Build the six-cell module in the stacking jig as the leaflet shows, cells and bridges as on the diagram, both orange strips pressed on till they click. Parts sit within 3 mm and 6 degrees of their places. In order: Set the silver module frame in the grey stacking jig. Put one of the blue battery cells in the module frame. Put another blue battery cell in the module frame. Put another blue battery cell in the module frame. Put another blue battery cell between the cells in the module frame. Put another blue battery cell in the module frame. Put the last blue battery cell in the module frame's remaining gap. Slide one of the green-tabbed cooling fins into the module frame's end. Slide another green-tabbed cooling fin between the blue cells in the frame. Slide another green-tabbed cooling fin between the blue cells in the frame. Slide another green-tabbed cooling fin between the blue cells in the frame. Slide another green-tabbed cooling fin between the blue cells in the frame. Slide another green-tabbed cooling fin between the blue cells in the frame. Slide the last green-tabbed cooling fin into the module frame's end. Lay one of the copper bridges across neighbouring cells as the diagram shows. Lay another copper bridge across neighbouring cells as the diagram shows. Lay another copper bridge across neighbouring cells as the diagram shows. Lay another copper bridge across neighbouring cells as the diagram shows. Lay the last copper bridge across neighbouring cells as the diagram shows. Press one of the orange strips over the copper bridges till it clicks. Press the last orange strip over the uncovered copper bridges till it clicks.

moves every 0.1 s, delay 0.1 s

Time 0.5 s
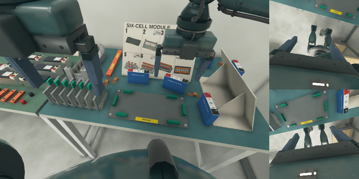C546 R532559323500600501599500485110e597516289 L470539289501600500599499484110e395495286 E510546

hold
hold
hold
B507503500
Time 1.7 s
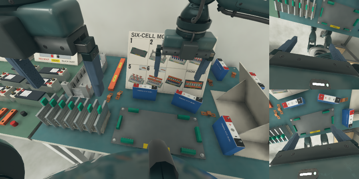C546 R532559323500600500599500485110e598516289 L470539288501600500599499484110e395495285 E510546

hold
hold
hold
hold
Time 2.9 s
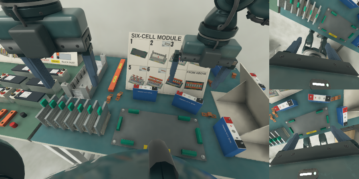C546 R545561316500600501597500476110e608518282 L467544298501600500599499512077e393497287 E510546

R548505475499509500500 L492518533501470500460
R548505475500509500500 L492518533501470501466
R548505475500509500500 L491518534500470501500
R548505475499509500500e524511450 L492519533500470500500e501504505
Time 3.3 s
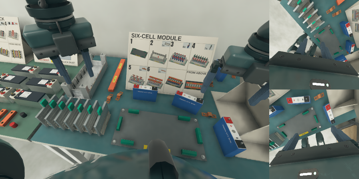C546 R569563303500600502592501461110e627525258 L463553314500600500580500560037e392501289 E510546

R547505475499509499500 L492519533501470500500e502503505
R547505475500510499500 L492518533501470500500e504503507
R548506476500510500500 L492518533500470500500e505503508
R547505476500509500500 L492518533500470501500
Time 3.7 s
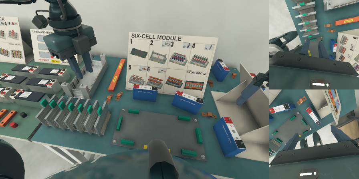C546 R590566292500600502585501448110e634531235 L460561329501600500544500590030e394503292 E510546

R545505477500508500500 L492519533501470501500
R540504480499507499500 L491518533501471500500
R529503485499506499500 L491518533501471500500e507511513
R518502491500504499500 L492519533501470500500e508512514
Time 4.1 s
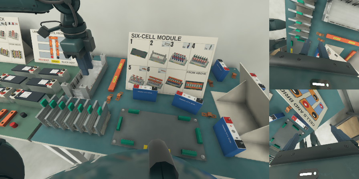C546 R607568283500600501579501439110e634537218 L456569344501600500500500600030e397506298 E510546

R508501496 L492519534501470500500
L492518533500470500500e511512515
L492518533500470501500e510516515
L491518533501470501500e512514515
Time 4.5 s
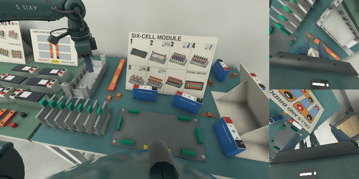C546 R609568282501600501578500438110e634538216 L453577359500600499455501589030e402512304 E510546

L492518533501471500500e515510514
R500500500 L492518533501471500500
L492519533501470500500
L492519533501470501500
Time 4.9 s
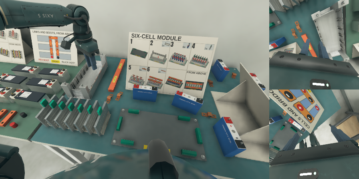C546 R609568282501600501578500438110e634538216 L449586374501600500420501559030e410517311 E510546

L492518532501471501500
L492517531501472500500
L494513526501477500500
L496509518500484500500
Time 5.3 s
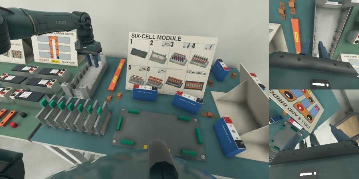C546 R609568282501600501578500438110e634538216 L445593387501600500402501522030e420525317 E510546

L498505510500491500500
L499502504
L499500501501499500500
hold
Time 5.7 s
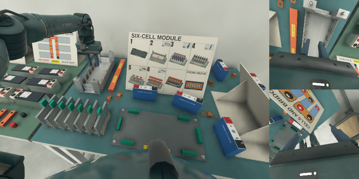C546 R609568282501600501578500438110e634538216 L445594390501600500401501513030e423527319 E510546

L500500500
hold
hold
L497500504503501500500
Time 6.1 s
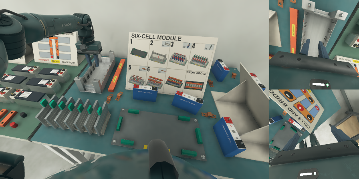C546 R609568282501600501578500438110e634538216 L445594390501600500401501513030e423527319 E510546

L492500508507501499500
L485499515513500498500
L480498522519500497500e469498487
L477496525523500497500
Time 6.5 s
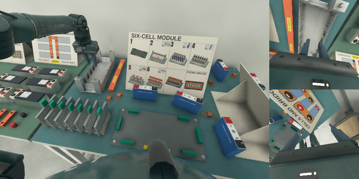C546 R609568282501600501578500438110e634538216 L439594397503598520401501514030e414526315 E510546

L476496526524501497500
L480496522521501497500
L486496516515501497500
L492498509508500498500
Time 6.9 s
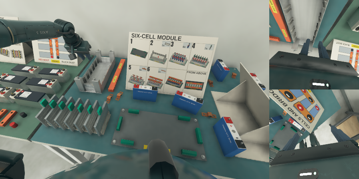C546 R609568282501600501578500438110e634538216 L430592406508587548401501515030e403527310 E510546

L497500503503500500500
L499500501
L500499500501500500500
L500500500
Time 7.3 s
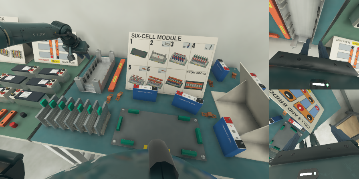C546 R609568282501600501578500438110e634538216 L429591407508586551401500515030e402527309 E510546

hold
hold
hold
L501503500
L501506500
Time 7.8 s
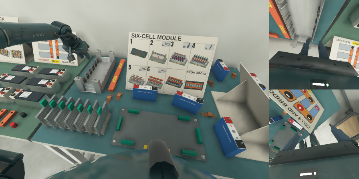C546 R609568282501600501578500438110e634538216 L429592407508586551401501515030e402527309 E510546

L501511501499499499500
L500515501
L500519501
L500521501
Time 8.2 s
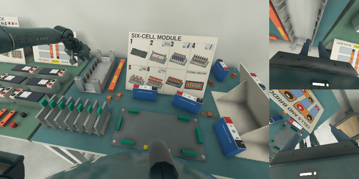C546 R609568282501600501578500438110e634538216 L429597407508586550401502514030e403529310 E510546

L501523500
L501522500
L500522500
L499522500
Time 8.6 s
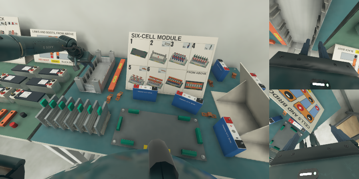C546 R609568282501600501578500438110e634538216 L430608408508586550401502514030e405535312 E510546

L500521499
L500518500
L500514500
L500509500
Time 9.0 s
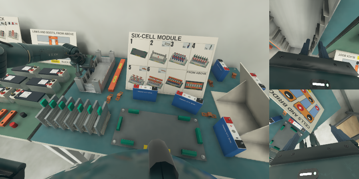C546 R609568282501600501578500438110e634538216 L430616407508586550401502514030e407540313 E510546

L500504500
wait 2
L500500500500500500470
hold
L500501500
hold
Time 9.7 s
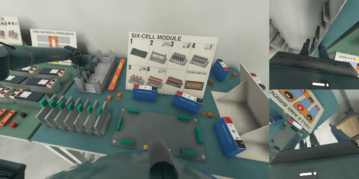C546 R609568282501600501578500438110e634538216 L430618408508586550401502514030e407541313 E510546

hold
hold
hold
hold
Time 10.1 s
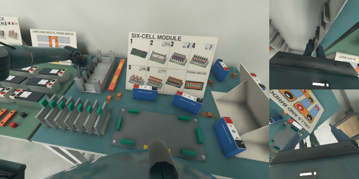C546 R609568282501600501578500438110e634538216 L430618408508586550401502514011e407541313 E510546

hold
hold
L500496500
L500492499
L500483498
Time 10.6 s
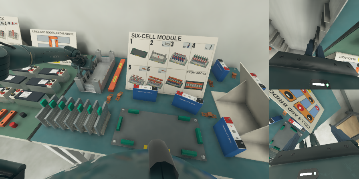C546 R609568282501600501578500438110e634537216 L430618407508586550401501514011e407540313 E510546

L502472495500501499500
L506463487501504498500
L508458478501506498500
L509456471500508498500
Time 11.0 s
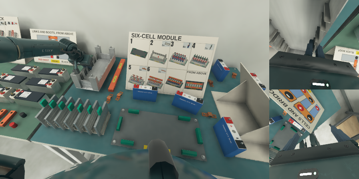C546 R609568282501600501578500438110e634537216 L431604401509586550402499520011e400531308 E510546

L510454468500509497500
L511455467500509498500
L511455467500509498500
L512455466500510498500
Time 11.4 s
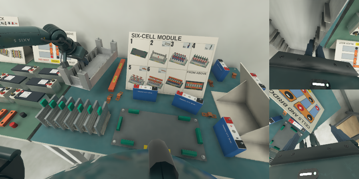C546 R609568282501600501578500438110e634537216 L435588389515586548405499532011e391525299 E510546

L512455466500510498500
L512456466500510498500
L514459465499511498500
L519468462499512498500
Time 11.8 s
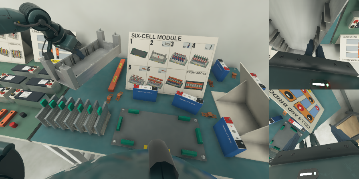C546 R609568282501600501578500438110e634537216 L439570374523586545412498547011e383521289 E510546

L524478460500514498500
L529488457499517498500
L533494455499519498500
L537497456499519498500
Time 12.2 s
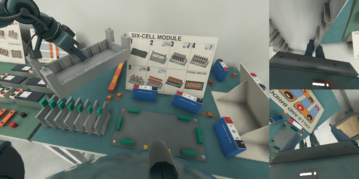C546 R609568282501600501578500438110e634537216 L452563353534586538428498570011e378522282 E510546

L539497459499518498500
L542497463498519498500e507491508
L545498467498519499500e513486515
L548498470498519499500e519485521
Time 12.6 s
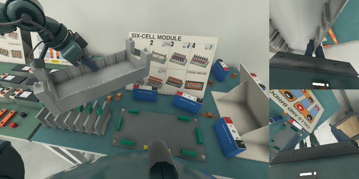C546 R609568282501600501578500438110e634537216 L470563337543586526451498587011e381519285 E510546

L549499473498519499500e523486525
L547504477498518498500e527490527
L545511481498516498500e528493527
L541521487498513499500e531498528
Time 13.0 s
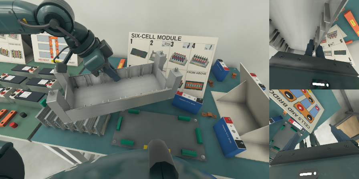C546 R609568282501600501578500438110e634537216 L491567327548587514476498597011e392514297 E510546

L539530491498512499500e533504529
L537535494498511499500e534510529
L535536495498511499500e536513527
L535538495498511499500e538516525
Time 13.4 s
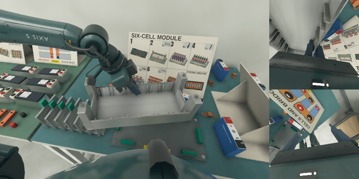C546 R609568282501600501578500438110e634537216 L507582324550587505494498600011e408516310 E510546

L536538496498511499500
L535537496498510500500
L534535496498510500500
L528528496498508499500
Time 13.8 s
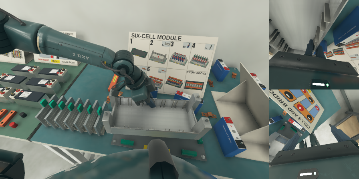C546 R609568282501600501578500438110e634537216 L523600323550587497510498599011e425526319 E510546

L520520496498506499500
L511510497
L504502499
L501498500498500500500
